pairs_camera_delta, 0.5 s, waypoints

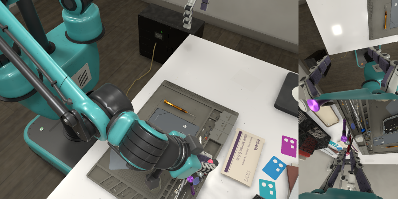R 139 155 614, 58 31 75, -36 -73 58, 13. L 160 -279 863, 1 62 78, -54 66 -52, 116. Camera 704, -1 -62 -78

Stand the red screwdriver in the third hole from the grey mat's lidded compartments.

R: position x=+0 y=+2 z=+3 rotation rx=-0.3 ry=-0.3 rz=-0.3 grip=-13 | L: position x=+0 y=-1 z=+0
